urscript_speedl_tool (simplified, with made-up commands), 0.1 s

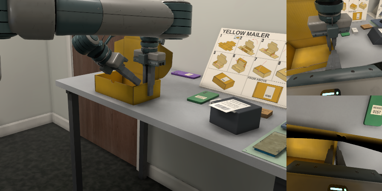R 28 367 1164, 0 100 0, 72 0 -69, 10. L -18 311 1117, 65 63 42, 62 -12 -78, 0. Base. Camera 403, 1 31 95, 100 -2 0

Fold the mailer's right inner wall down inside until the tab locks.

right: speedl(in_tool([0.004, -0.001, 0.003, 0.00, 0.00, 0.00]), a=5)
right: rq_move(239)
left: speedl(in_tool([0.001, -0.002, 0.005, 0.00, 0.00, 0.00]), a=5)
left: rq_move(255)
set_base([0.000, 0.000, 0.00])
